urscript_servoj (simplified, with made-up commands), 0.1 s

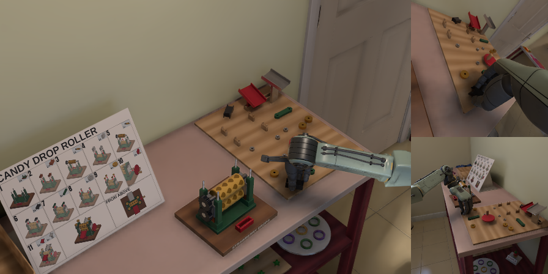R joints -37 7 94 -37 -103 89, 499 160 32, -1 0 -100, 49 -87 0, 22, tips 20 35 149, 27 76 150, 5 76 150, -16 74 146. Torso joints 780. Base. Camera -197 1321 1358, 51 -56 -66, -74 -67 0
servoj([-0.6429, 0.1241, 1.6345, -0.6543, -1.8053, 1.5611])
rq_move(207)
set_thumb([0.020, 0.035, 0.149])
set_index([0.027, 0.076, 0.150])
set_middle([0.005, 0.076, 0.150])
set_ring([-0.016, 0.074, 0.146])
set_torso([0.780])
set_base([0.000, 0.000, 0.0000])

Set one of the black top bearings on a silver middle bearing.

servoj([-0.6431, 0.1237, 1.6363, -0.6543, -1.8064, 1.5605])
rq_move(248)
set_thumb([0.022, 0.058, 0.141])
set_index([0.027, 0.063, 0.146])
set_middle([0.005, 0.069, 0.147])
set_ring([-0.016, 0.071, 0.146])
set_base([0.000, 0.000, -0.0001])
